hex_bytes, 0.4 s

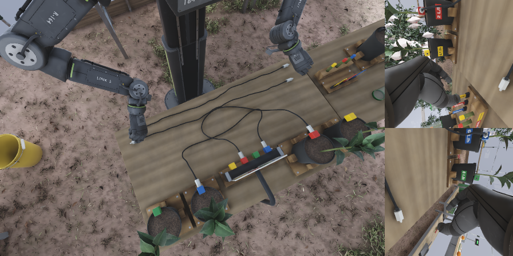R -251 690 166, -62 67 -40, 59 6 -81, 17, tips 12 19 104, 13 60 105, 6 37 62, -8 34 55, -18 32 50. L 461 676 464, 69 70 19, -25 -1 97, 17, tips 12 -19 105, 13 -60 105, 5 -36 62, -8 -33 56, -18 -33 50. Base. Camera 809, -2 96 28, 100 2 0

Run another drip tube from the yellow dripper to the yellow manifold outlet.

9827D79A990E8689B7CAA80080080080080080080080080080080080080080080098A84AA4C6D58456A2CBC800800800800800800800800800800800800800800800800800800
